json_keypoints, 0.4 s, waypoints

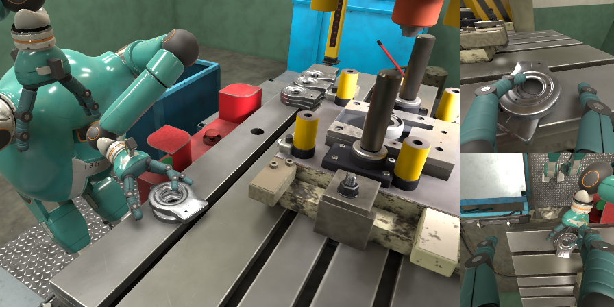R 370 -236 227, 0 0 -100, 0 100 0, 126, tips 0 -75 146, 12 74 147, -12 74 147. L 494 -116 28, 95 -15 -27, -18 -98 -10, 108, tips 0 76 145, 12 -25 147, -12 -73 147. Camera 939 -563 551, -43 71 -56, 85 52 1
{"right": {"points": [370.3, -236.2, 347.0, 370.4, -309.2, 227.0, 370.3, -163.1, 227.0], "thumb": [0.0, -74.9, 145.6], "index": [11.5, 73.6, 146.7], "middle": [-11.5, 73.6, 146.7]}, "left": {"points": [380.1, -98.4, 60.5, 482.8, -178.6, 21.5, 505.6, -53.0, 34.2], "thumb": [0.0, 76.0, 145.2], "index": [11.5, -25.4, 147.2], "middle": [-11.5, -73.4, 146.8]}}

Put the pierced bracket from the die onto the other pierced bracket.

{"left": {"points": [348.8, -93.5, 97.3, 450.0, -182.4, 57.5, 475.9, -39.4, 71.9], "thumb": [0.0, 75.5, 146.0], "index": [11.5, -74.1, 147.0], "middle": [-11.5, -74.4, 146.8]}}
